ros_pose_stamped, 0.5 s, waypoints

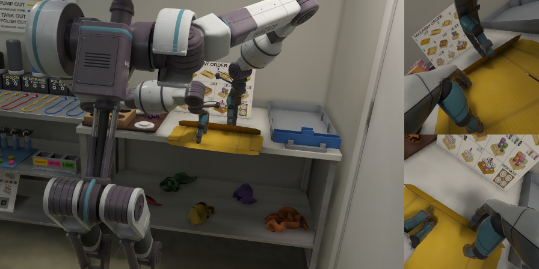R 627 -354 864, -48 1 -88, 88 -3 -48, 53, tips 21 20 153, 30 93 155, 6 94 155. L 534 -230 821, 2 0 -100, -100 3 -2, 100, tips 20 3 153, 30 -118 155, 6 -119 155. Base. Camera -1120 -403 1452, 93 10 -35, 13 -99 6
right_pose: {position: {x: 0.6272, y: -0.3540, z: 0.8641}, orientation: {x: -0.695, y: -0.675, z: 0.171, w: 0.177}}
right_gripper: {position: 0.0527}
right_thumb: {thumb_x: 0.0215, thumb_y: 0.0201, thumb_z: 0.1532}
right_index: {index_x: 0.0303, index_y: 0.0928, index_z: 0.1550}
right_middle: {middle_x: 0.0059, middle_y: 0.0936, middle_z: 0.1546}
left_pose: {position: {x: 0.5336, y: -0.2299, z: 0.8211}, orientation: {x: -0.695, y: 0.719, z: -0.007, w: 0.007}}
left_gripper: {position: 0.1005}
left_thumb: {thumb_x: 0.0199, thumb_y: 0.0026, thumb_z: 0.1533}
left_index: {index_x: 0.0297, index_y: -0.1179, index_z: 0.1546}
left_middle: {middle_x: 0.0063, middle_y: -0.1186, middle_z: 0.1547}
base: {forward: 0.0000, left: 0.0000, turn_left: 0.000}

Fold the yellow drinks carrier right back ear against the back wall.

right_pose: {position: {x: 0.6554, y: -0.4410, z: 0.8416}, orientation: {x: -0.663, y: -0.730, z: 0.120, w: 0.110}}
right_gripper: {position: 0.0549}
right_thumb: {thumb_x: 0.0216, thumb_y: 0.0200, thumb_z: 0.1532}
right_index: {index_x: 0.0303, index_y: 0.0948, index_z: 0.1549}
right_middle: {middle_x: 0.0059, middle_y: 0.0959, middle_z: 0.1548}
left_pose: {position: {x: 0.5343, y: -0.2293, z: 0.8086}, orientation: {x: -0.700, y: 0.715, z: -0.004, w: 0.005}}
left_gripper: {position: 0.0860}
left_thumb: {thumb_x: 0.0269, thumb_y: -0.0023, thumb_z: 0.1533}
left_index: {index_x: 0.0297, index_y: -0.1177, index_z: 0.1547}
left_middle: {middle_x: 0.0057, middle_y: -0.1189, middle_z: 0.1561}
base: {forward: 0.0000, left: -0.0001, turn_left: 0.000}
